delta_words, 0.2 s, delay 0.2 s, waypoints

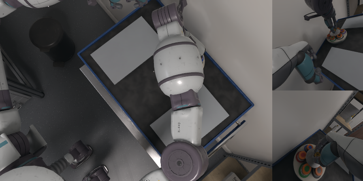R 209 936 304, 1 100 0, 80 -1 -60, 15, tips 22 40 153, 34 76 155, 9 76 154. L -33 887 492, 0 100 1, -100 0 -7, 25, tips 24 -27 133, 25 -90 135, 9 -54 93. Base. Camera 1042, 0 99 17, 100 0 0

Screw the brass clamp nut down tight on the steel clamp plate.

R up 1 near 1 cw 1 close 14t502512496i499494498m500494498 L right 1 near 1 tipaway 0 close 1t500501500i501500500m500500500 B500500500
